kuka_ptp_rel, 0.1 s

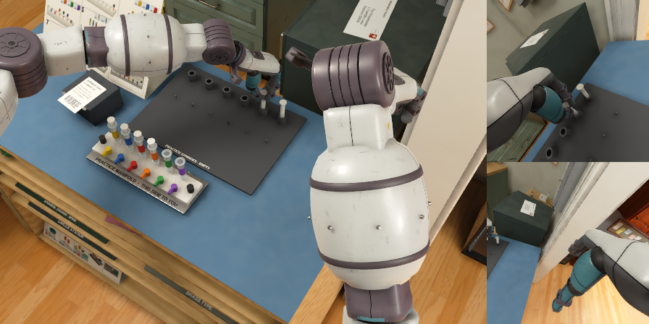R joints 113 31 -46 91 57 -109 42, 792 -155 492, 0 0 -100, 100 0 0, 119, tips 21 -14 152, 30 130 154, 6 130 155. L joints 114 42 -101 69 83 -45 20, 955 293 90, 0 0 -100, -98 22 0, 0, tips 22 -49 153, 34 -68 154, 9 -71 154. Torso joints 474. Base. Camera 285 -440 1189, 36 44 -82, 76 -65 -2

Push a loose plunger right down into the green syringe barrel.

L: PTP_REL {A1 0.17, A2 0.04, A3 0.10, A4 0.07, A5 0.05, A6 -0.23, A7 -0.04}
